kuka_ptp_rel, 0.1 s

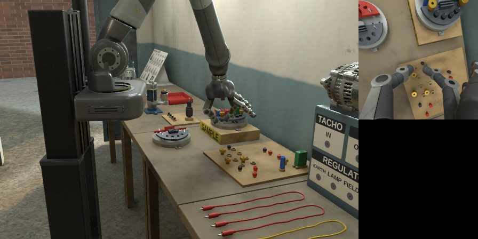R joints -8 26 15 131 29 15 -16, 459 227 953, 11 29 -95, 99 2 12, 21, tips 0 -24 176, 30 124 157, 0 21 178, -30 124 157. Torso joints 844. Base. Camera 256 -1108 1353, 2 96 -29, 100 -3 -1

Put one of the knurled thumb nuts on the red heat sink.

PTP_REL {A1 0.06, A2 -0.09, A3 -0.87, A4 -0.21, A5 -2.14, A6 1.24, A7 -6.19}
GRIP(21.5)
